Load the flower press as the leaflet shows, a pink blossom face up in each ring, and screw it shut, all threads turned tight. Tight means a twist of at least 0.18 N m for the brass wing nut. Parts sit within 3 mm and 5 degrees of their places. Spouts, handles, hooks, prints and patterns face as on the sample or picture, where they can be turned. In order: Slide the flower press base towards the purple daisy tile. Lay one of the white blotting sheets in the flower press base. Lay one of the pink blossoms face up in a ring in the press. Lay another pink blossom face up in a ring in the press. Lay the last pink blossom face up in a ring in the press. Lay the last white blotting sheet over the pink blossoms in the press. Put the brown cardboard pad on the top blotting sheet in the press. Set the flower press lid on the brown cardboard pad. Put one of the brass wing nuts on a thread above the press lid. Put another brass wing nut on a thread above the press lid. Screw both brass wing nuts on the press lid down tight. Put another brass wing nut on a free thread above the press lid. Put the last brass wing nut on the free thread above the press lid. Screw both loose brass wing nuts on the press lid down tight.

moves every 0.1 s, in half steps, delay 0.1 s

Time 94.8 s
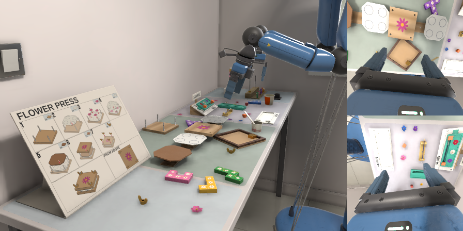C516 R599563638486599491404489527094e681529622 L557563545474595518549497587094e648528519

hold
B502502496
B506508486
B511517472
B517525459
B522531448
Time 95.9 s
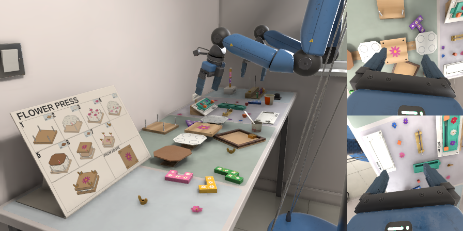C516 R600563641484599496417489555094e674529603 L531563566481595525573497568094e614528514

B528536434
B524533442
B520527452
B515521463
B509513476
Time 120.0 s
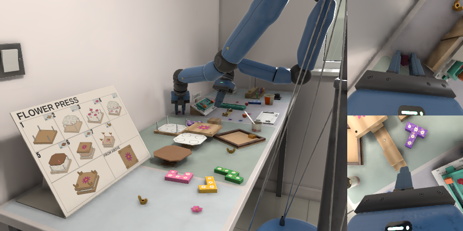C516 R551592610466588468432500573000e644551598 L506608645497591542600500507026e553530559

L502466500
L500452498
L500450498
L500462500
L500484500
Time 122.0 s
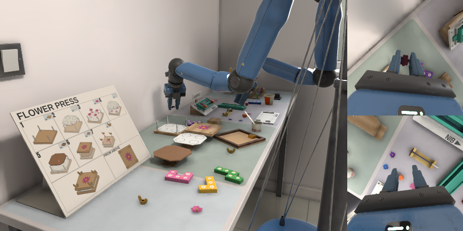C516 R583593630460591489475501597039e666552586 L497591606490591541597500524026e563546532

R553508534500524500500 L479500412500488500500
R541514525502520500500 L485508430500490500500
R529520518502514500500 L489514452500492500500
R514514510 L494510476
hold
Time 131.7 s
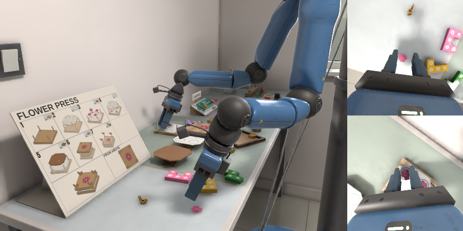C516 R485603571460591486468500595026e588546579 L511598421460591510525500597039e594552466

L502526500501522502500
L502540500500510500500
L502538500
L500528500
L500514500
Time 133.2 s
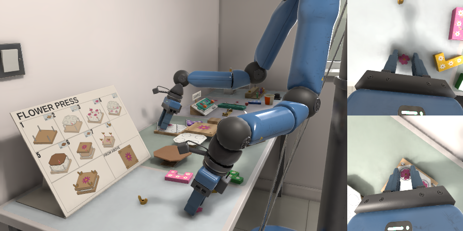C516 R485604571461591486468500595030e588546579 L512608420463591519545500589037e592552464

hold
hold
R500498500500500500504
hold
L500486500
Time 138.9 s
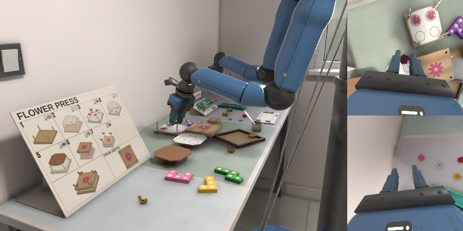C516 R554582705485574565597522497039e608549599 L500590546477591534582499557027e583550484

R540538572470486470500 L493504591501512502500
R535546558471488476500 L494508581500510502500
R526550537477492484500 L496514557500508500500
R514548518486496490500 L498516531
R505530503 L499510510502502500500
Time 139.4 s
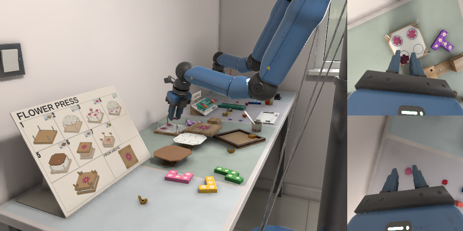C516 R563594721497590544600501506039e601538623 L499592568480591536587500549027e573545496

R502506499498500500500
hold
hold
R501522502 L500520498
R503542505 L502540499
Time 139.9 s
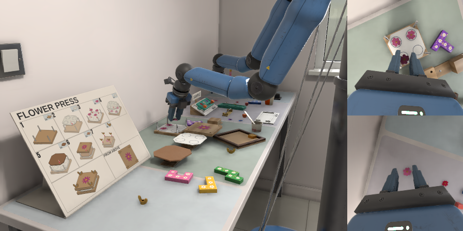C516 R564597722497591542600500506039e600537625 L499593568479590537587500548027e573545496

R505542505 L502542499
R503532503 L500532498
R502526500 L500526498
R500520498 L500520498
R500510500 L500510498
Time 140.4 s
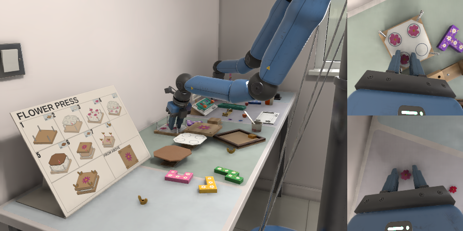C516 R564607723498591542600500506039e599535628 L499603568480591537588500548027e573545496

R500504500
L500500500
R500500498500498500487 L500500500500500500503
hold
hold
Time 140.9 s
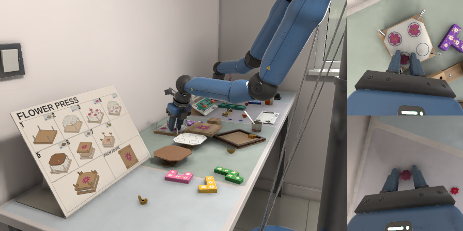C516 R564608723497591542600500507039e599535628 L499604568480591537587500548027e573545496

hold
hold
hold
L500498500500500500504
hold
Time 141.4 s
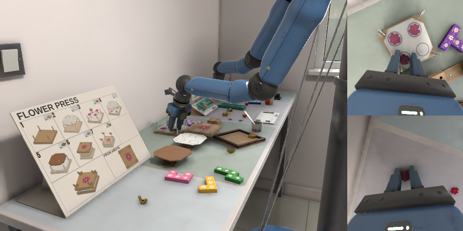C516 R564608723497591542600500507026e599535628 L499604568480591537587500548030e573545496

R500496500
R500476500
R500456500 L500496500
R500450500 L500474500
R500452500 L500452500
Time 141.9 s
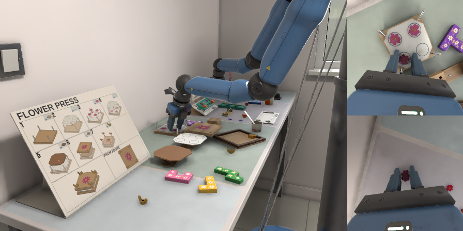C516 R564602723497591542600500507026e600536627 L499603568480591537587500548034e573545496

R502470500 L502444500
L502448500
L500470500
hold
hold
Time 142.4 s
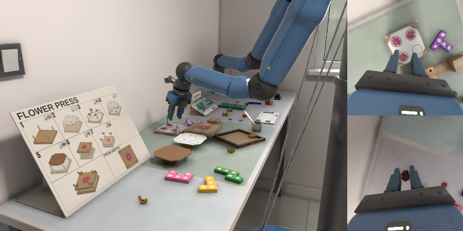C516 R564597723497591542600500507026e600536626 L499592568479591537587500548034e573545496

hold
R497478481497512505500 L499496496
R494460459493526513500 L498494491500498500500
R487462429488546524500 L499492487
R479474404481564532500 L499494487500498500500
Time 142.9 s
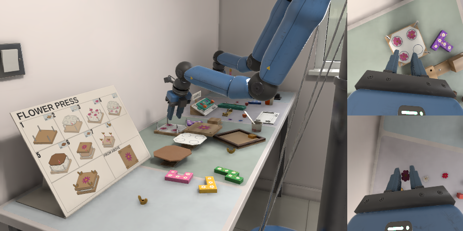C516 R563591717496592539599507493026e601538623 L499591567479591537587500549034e573545496

R473484394479572536500 L499494489
R469494393477576535500 L498494491500498500500
R466500397475578533500 L500494494
R465500400476578531500 L500496494
R463502402476578529500 L500496494
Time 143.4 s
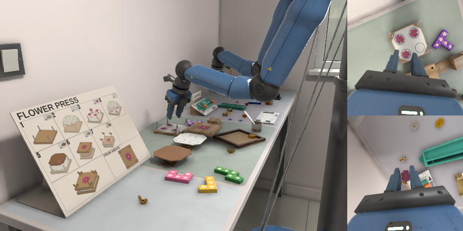C516 R556588691489596527570526434026e604546608 L498590564479591537586500550034e574546495

R460502403474578529500 L500496494500498500500
R460502405475580527500 L498496493
R459502407473580524500 L498496493
R457502409471578524500 L500496494500498500500
R457502409471578524500 L500496494
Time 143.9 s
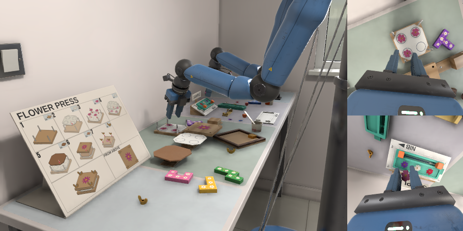C516 R544589662479597515490513401026e608550596 L498589562478591536586500551034e574546494

R457502411470578521500 L500496494
R454502412468578519500 L500496494
R452502412467580516500 L499496496500498500500
R454500412467580516500 L499496496
R454500412466578514500 L500496494
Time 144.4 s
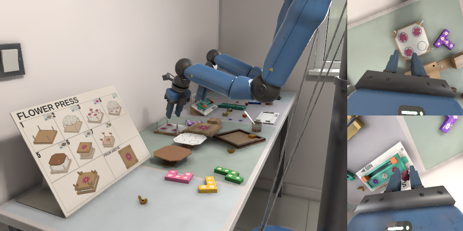C516 R531589638470595507425482436026e611551588 L497588561478591536585500553034e574546493

R454500412464578513500 L500496494
R454500412462578511500 L500496494
R454502412461576509500 L500496494500498500500
R454502412461576507500 L498494493
R457502411459578506500 L498494493
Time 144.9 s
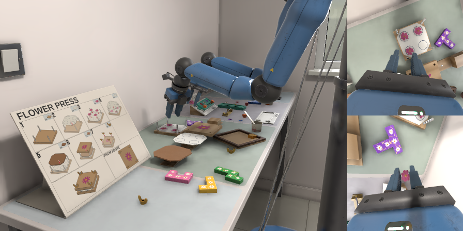C516 R518590613463593499408464512026e612552584 L497587559478591536585500553034e575546492

R458502411458576504500 L498494493500498500500
R461504410457576499500 L500496494
R461506408455574497500 L500496492
R465510409456572495500 L498494491500498500500
R472510423462560495500 L497492489
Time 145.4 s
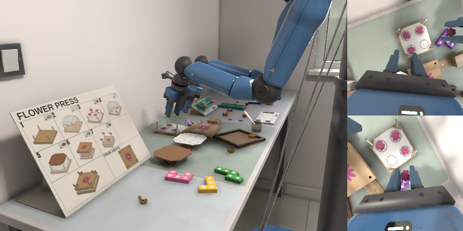C516 R507591588460591491443483581026e609552581 L497585557477591536584500554034e575547492

R482512442472544495500 L499492489500498500500
R489508468484524496500 L500496494
hold
hold
hold
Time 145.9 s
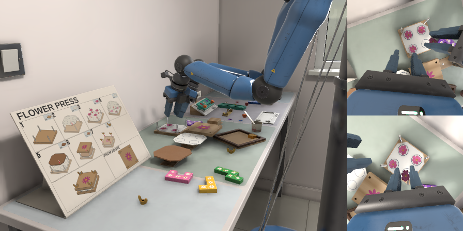C516 R503593577460591486468500595026e606551580 L496584555477591535583500555034e575547491

R502500500
hold
R500510500
R500528500
R502538500
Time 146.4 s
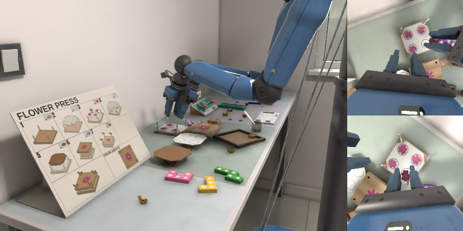C516 R504595578460591486467500595026e606551580 L496584555477591535583500555034e575547491

R502536500
R502530500
R502524500
R502516500500500500504
hold
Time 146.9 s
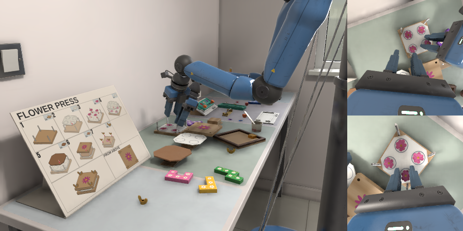C516 R504603578460591486467500594026e607551580 L496584555477591535583500555034e575547491

R500502500500502500508
R500500500
hold
hold
hold
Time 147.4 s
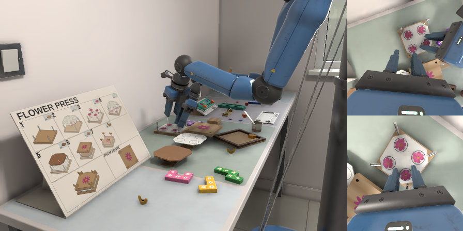C516 R504604578460591486468500595034e607551580 L496584555477591535583500555034e575547491

hold
R500486500
R500462500
R500446500
R500444500
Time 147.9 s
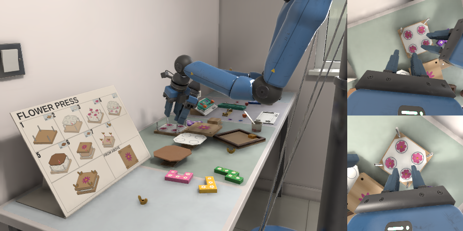C516 R504599578460591486468500595034e607551580 L496584555477591535583500555034e575547491

R500458500
R500480500
hold
hold
R496500476500486500466 L521504481498516500466
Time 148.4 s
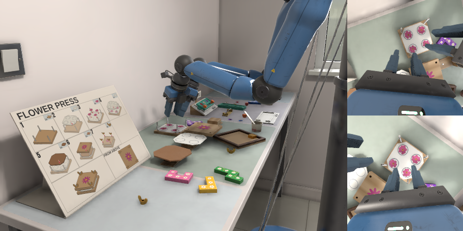C516 R504592578460591487468500595034e606551580 L496584555477591535583500555034e575547491

R490500448500472498500 L545508462496536499500
R488500427500462498500 L564512444495550497500
R485500412498456500500 L575516430497562497500
R484500407498452500500 L580518427501566496500
R484500407498452501500 L582518428503566497500
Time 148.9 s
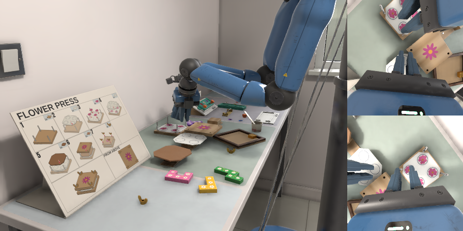C516 R501592563466591476444500583024e600550579 L509587544491592538597500522011e583550484

R484498409495452503500 L582516428505566497500
R485498414495454505500 L580514429509566498500
R488498427495462505500 L567512440511554499500
R491500444495472505500 L550510457509540498500
R495498470495484503500 L527506476504522499500
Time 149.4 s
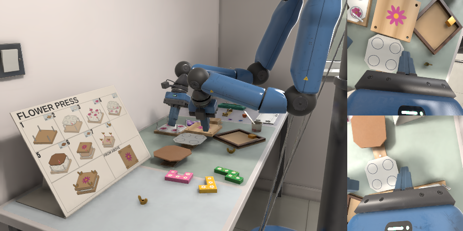C516 R496592537478589460413500549000e589546574 L531591524518589542592500461000e595552475

R498498493
hold
R500500502
R500502500 L500502500
R504516499502500500500 L498516501
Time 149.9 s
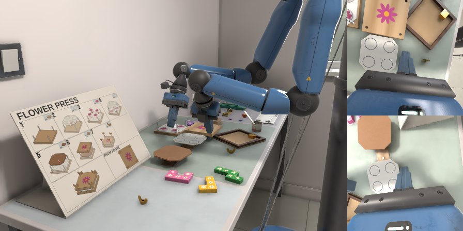C516 R496592535479588457411500545000e587545573 L533592522521588542589500455000e597552475

R507532498 L493532502
R509538498 L493538504
R507536498 L493534504
R507524498 L493524502
R507512496 L495512503500500500500
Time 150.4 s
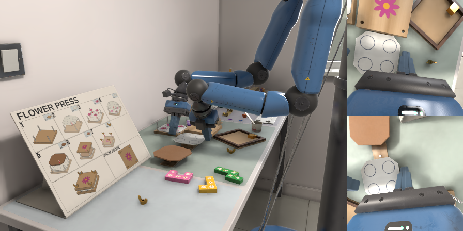C516 R497600535479588458411500545000e588546573 L532600523521588542589500455000e596552475

R507504496 L495504503
R507500498 L495500503
R507500498 L495500503
R505500497 L493500502
hold
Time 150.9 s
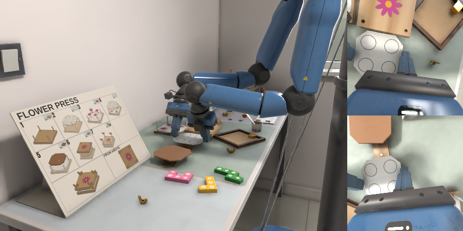C516 R499602534479588458411500545000e590547573 L530601523521588542589500455000e595552475

R502496499 L498496500
R502480499 L500480500
R500464500 L500464500
R500458500 L502458500
R500460500 L502460500
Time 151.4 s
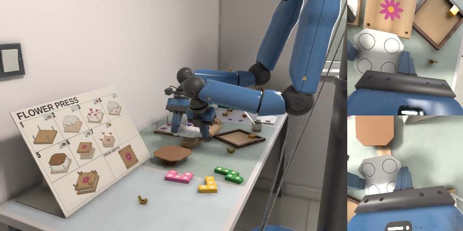C516 R499597533479588458411500545000e591547573 L530597524521588542589500455000e594552476

R500476500 L500476500
R500492500 L500492500
hold
hold
R485484511 L485484511
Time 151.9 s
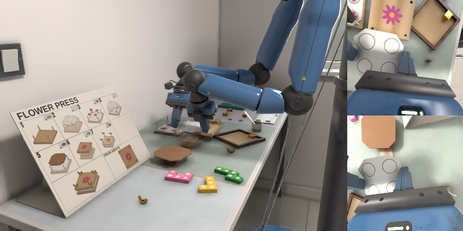C516 R499592533479588458411500545000e590547573 L530592524521588542589500455000e593552476

R470468521 L467468523
R454456534 L454456536
R445452548 L445452548
R447462563 L445462562
R460482570 L460480570
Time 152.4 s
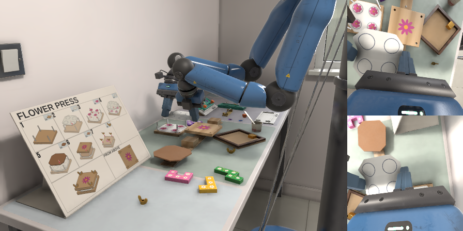C516 R490583541479588458411500545000e581543574 L521583531521588542589500455000e581550480

R496518550 L496518550
R529550526 L529550526
R542554504 L542554504
R537538493 L537540493
R520522493 L520522493
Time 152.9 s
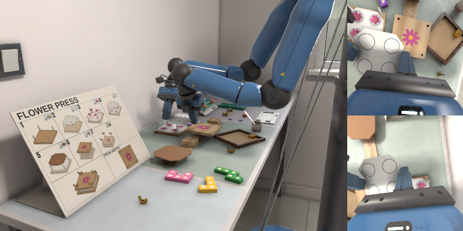C516 R491590552479588458411500545000e582543578 L522590542521588542589500455000e580549484

hold
hold
hold
hold
R502498499
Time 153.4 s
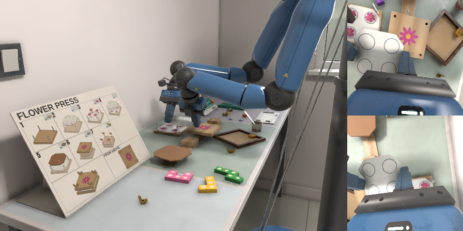C516 R492592551479588458411500545000e585545578 L523592542521588542589500455000e582550483

R503496497 L502498499
R502498499
R502500500
hold
hold
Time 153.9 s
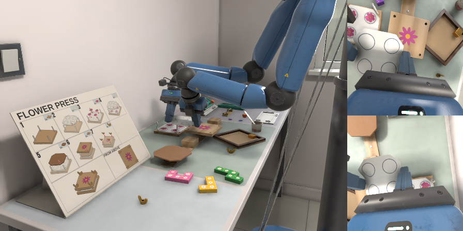C516 R493592551479588458411500545000e585545578 L523592541521588542589500455000e583550482

hold
R497498512 L497498512
R492498525 L492498525
R486500531 L488500532
R485500533 L487500534
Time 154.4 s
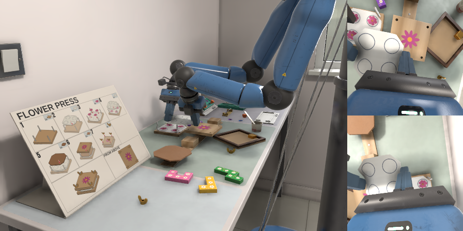C516 R492592554479588458411500545000e584544579 L522592545521588542589500455000e581550484

R488500532 L486498531500498500500
R488500530500498500500 L486498530
R488498530 L490500531
R488498532 L490500532
R488500532 L488500532
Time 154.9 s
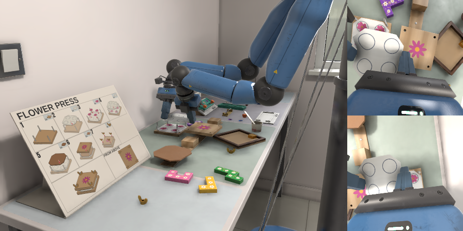C516 R488592563479588458410500544000e580542582 L519592554521588542590500456000e576547488

R488500532 L488498532
R488498532 L486498531
R488500530 L488500532
R488500530 L488500530
R488498530 L488498530
